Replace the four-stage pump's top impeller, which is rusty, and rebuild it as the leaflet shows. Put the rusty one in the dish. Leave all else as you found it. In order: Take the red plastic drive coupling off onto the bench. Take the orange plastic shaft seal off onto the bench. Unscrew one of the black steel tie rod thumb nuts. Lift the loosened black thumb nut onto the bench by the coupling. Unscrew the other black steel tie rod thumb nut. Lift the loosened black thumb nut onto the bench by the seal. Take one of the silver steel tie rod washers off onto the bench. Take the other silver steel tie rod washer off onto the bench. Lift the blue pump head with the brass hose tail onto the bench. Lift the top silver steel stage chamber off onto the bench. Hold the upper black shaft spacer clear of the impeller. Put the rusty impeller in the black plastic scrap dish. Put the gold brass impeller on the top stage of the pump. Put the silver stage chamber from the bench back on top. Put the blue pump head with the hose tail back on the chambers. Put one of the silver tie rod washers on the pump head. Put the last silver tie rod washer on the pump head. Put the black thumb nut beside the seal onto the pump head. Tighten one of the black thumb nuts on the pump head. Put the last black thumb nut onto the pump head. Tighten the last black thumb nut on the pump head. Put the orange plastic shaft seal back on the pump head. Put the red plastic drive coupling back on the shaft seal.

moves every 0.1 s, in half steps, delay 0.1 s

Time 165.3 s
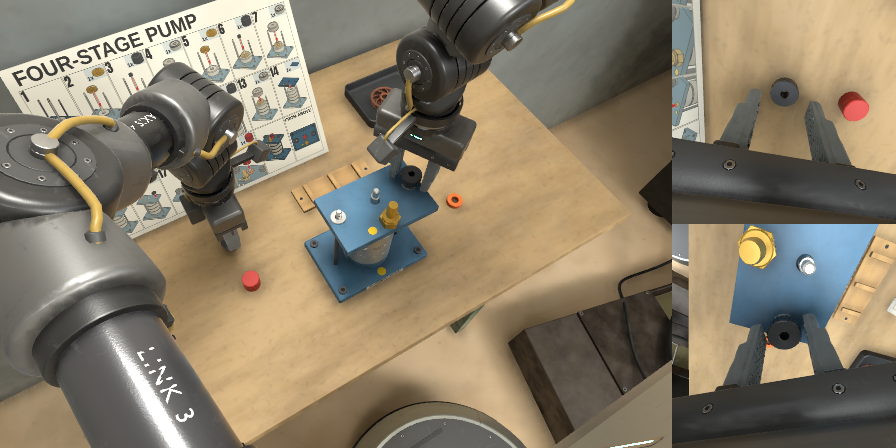C561 R531638343501600500409500541037e583539358 L462671339500600500549500413044e452568288

R501500498499392502500
R500500500500392500500e492478487
R500500500500394500500
R500498500500392500500
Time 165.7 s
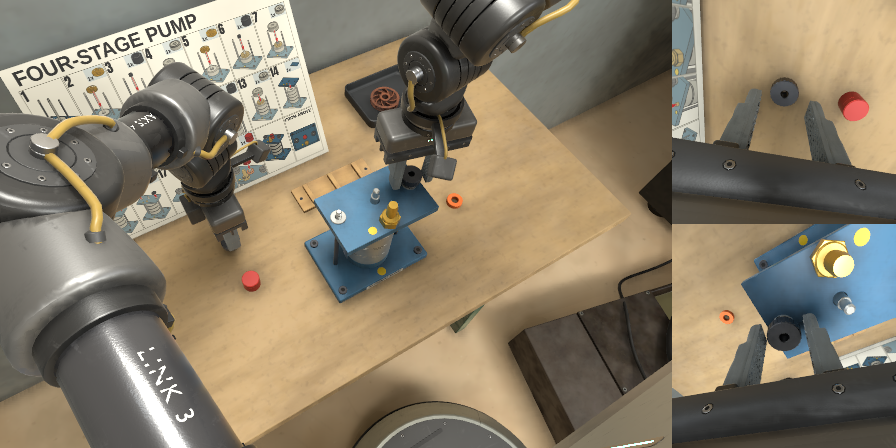C561 R531638343500600500411500454037e581533355 L463671339500600500549500413044e452568288

R501500498500392500500e493480485
R500498500500392500500
R500500500500394500500e498496496
R500500500500394500500
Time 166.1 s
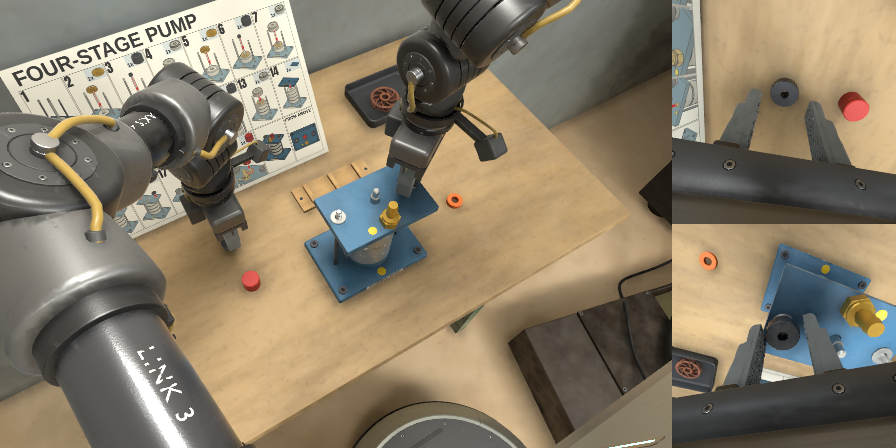C561 R531638343501600500462500408037e580530353 L462672339500600500549500413044e452568288

R502500501500392500500e503502502
R500498500500392500500
R500500500499394502500e502500501
R500500500500392500500e504504505
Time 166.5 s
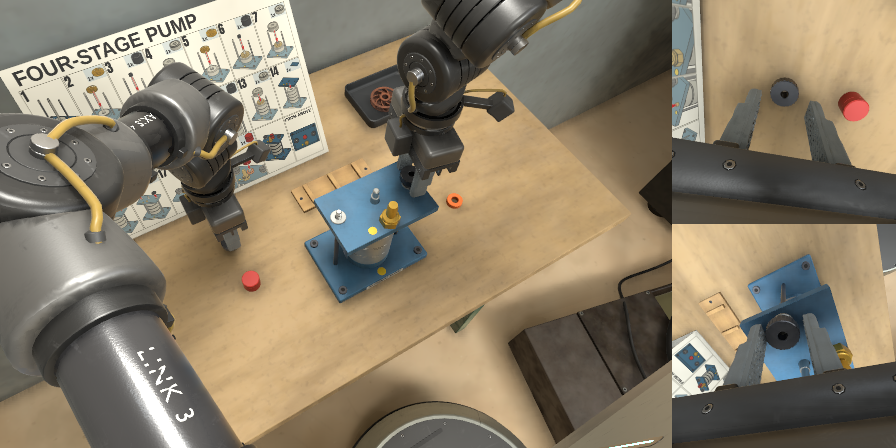C561 R531638343500600500540500408037e580530352 L462672339500600500549500413044e452568288

R500500500500392500500
R500500500500392500500e498500499
R500498500500400500500e501504503
R500500500500438500500
